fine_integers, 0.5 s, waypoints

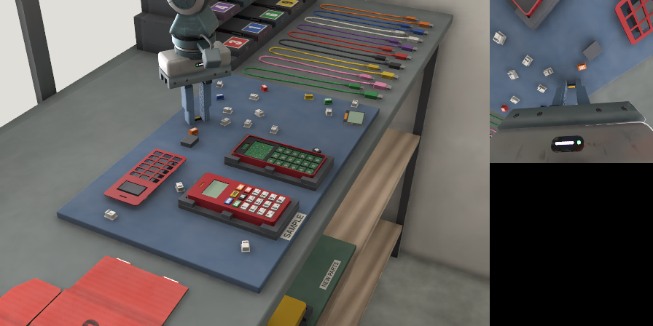R 726 0 25, 0 0 -100, 65 76 0, 17. Camera 302 816 556, 31 -76 -57, -92 -38 0
72644,-39,2540,10836,29446,36,1692

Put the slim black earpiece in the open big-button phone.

72149,210,4324,10196,29683,23,1106
